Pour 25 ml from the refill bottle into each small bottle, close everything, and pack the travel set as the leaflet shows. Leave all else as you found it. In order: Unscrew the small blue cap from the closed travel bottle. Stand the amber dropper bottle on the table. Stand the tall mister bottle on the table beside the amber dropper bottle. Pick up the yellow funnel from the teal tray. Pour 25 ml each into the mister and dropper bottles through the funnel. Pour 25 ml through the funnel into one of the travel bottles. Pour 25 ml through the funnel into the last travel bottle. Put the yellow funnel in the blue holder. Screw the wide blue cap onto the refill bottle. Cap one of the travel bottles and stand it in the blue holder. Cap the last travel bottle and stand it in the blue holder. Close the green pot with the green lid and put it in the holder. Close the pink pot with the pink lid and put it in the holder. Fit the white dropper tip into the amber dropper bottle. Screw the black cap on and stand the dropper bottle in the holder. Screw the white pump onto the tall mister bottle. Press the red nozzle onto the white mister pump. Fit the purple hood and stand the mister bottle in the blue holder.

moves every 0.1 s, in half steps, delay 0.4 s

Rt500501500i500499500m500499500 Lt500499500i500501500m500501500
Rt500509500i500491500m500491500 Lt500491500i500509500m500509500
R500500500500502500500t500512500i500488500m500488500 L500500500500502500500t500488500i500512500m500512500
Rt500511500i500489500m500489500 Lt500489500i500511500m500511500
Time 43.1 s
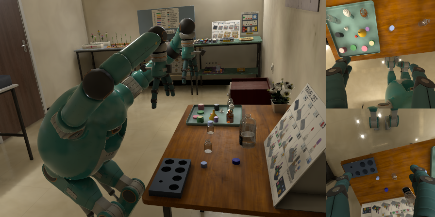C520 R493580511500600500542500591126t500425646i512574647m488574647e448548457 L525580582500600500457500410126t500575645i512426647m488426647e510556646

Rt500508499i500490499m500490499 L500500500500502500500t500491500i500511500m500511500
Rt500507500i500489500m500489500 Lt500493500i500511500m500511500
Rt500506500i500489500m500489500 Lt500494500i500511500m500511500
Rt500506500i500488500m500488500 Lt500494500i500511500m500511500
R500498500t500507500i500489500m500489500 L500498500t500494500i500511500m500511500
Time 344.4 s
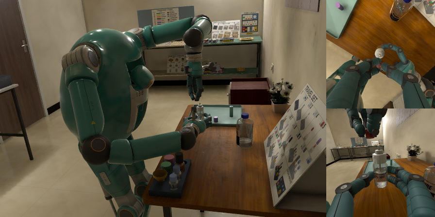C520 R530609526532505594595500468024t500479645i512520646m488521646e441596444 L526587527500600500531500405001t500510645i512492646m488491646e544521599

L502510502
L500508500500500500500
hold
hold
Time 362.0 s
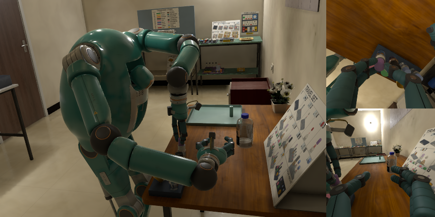C520 R538609468532505594595500468045t500468645i512531647m488530646e451586438 L506614487499600503521503402011t500514645i512486646m488487646e524539556

L498506500
L498512500
L500514500
L500510500
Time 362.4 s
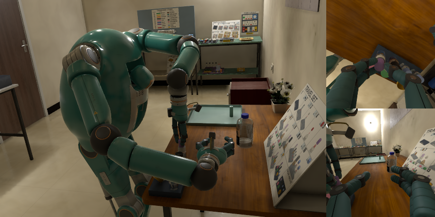C520 R538609468532505594595500468045t500468645i512531647m488530646e451586438 L506615487499600503521503402011t500514645i512486646m488487646e524540556

L500504500
hold
hold
L500502500500502500500t500490497i500509497m500508497
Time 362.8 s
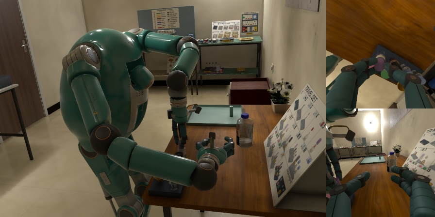C520 R538609468532505594595500468045t500468645i512531647m488530646e451586438 L506617487499600503521503402011t500514645i512486646m488487646e523541556

Lt500501500i500501500m500501500
Lt500501500i500498500m500498500
Lt500502499i500497500m500497500
Lt500503500i500496500m500496500
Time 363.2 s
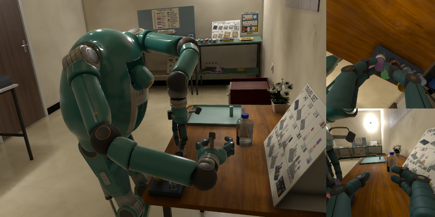C520 R538609468532505594595500468045t500468645i512531647m488530646e451586438 L506617487499600503521503402011t500514645i512486646m488487646e523541556

L500500500t500508500i500492500m500491500
Lt500517500i500484500m500483500
L500496500t500523500i500478500m500477500
L500486500t500520500i500480500m500480500
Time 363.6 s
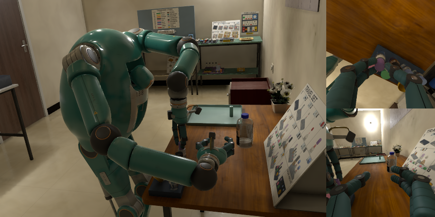C520 R538609468532505594595500468045t500468645i512531647m488530646e451586438 L506617487499600503520503402015t500517645i512484647m488485647e523542556

L502474504
L506458515
L510446529
L514444547e535458542
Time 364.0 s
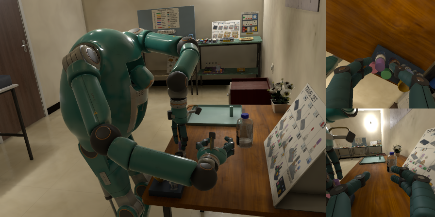C520 R538609468532505594595500468045t500468645i512531647m488530646e451586438 L506617487499600503520503402045t500532645i512470647m488470647e523541556

L519452560502498502500m500499500e541460554
L522464566
L520476564
R500498500 L516488550
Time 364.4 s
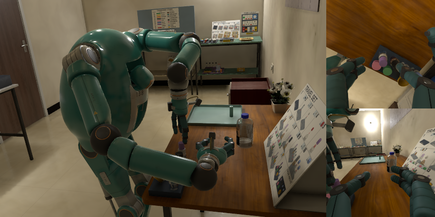C520 R538609468532505594595500468045t500468645i512531647m488530646e451586438 L507610489499600503520503402069t500544645i512458647m488458647e527536560

L510498533
L504502514
hold
hold
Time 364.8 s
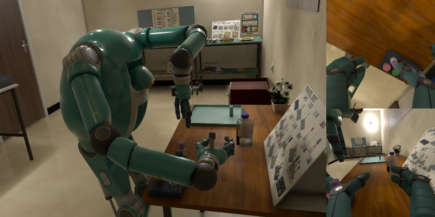C520 R538609468532505594595500468045t500468645i512531647m488530646e451586438 L512600504499600503521504402070t500544645i512457647m488457647e536530572

L500500500
hold
hold
hold
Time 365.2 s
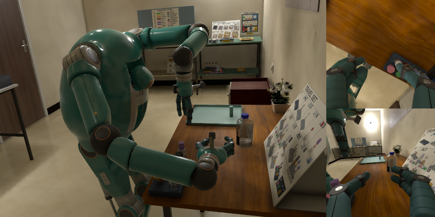C520 R538609468532505594595500468045t500468645i512531647m488530646e451586438 L513600509499600504521504402070t500544645i512457647m488457647e538529576

hold
hold
hold
hold
